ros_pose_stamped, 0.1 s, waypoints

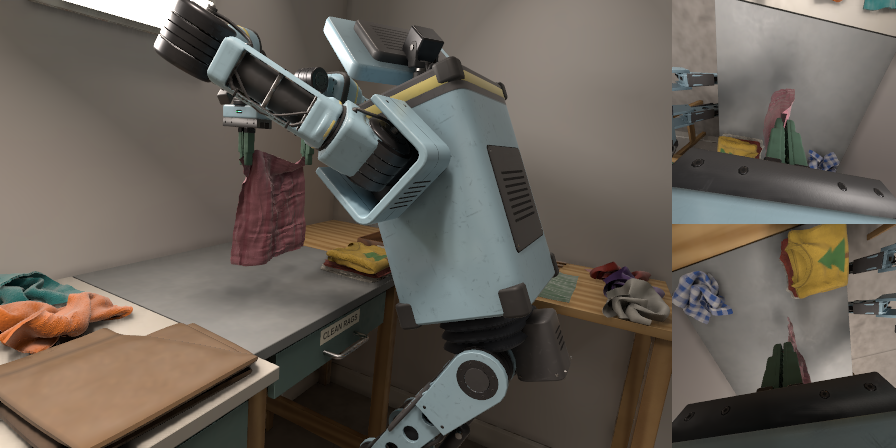R 424 -23 1129, -1 1 -100, -100 1 1, 2. L 422 202 1130, 0 0 -100, 100 0 0, 2. Base. Camera -325 909 1192, 55 -81 -19, -82 -57 7
right_pose: {position: {x: 0.4235, y: -0.0230, z: 1.1293}, orientation: {x: 0.704, y: -0.710, z: -0.006, w: 0.001}}
right_gripper: {position: 0.0017}
left_pose: {position: {x: 0.4224, y: 0.2023, z: 1.1304}, orientation: {x: -0.707, y: -0.707, z: 0.001, w: 0.000}}
left_gripper: {position: 0.0018}
base: {forward: 0.0000, left: 0.0000, turn_left: 0.000}

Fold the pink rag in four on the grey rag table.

right_pose: {position: {x: 0.4233, y: -0.0228, z: 1.1297}, orientation: {x: 0.704, y: -0.710, z: -0.006, w: 0.001}}
right_gripper: {position: 0.0028}
left_pose: {position: {x: 0.4222, y: 0.2024, z: 1.1302}, orientation: {x: -0.707, y: -0.707, z: 0.003, w: -0.002}}
left_gripper: {position: 0.0029}
base: {forward: 0.0000, left: -0.0005, turn_left: 0.000}
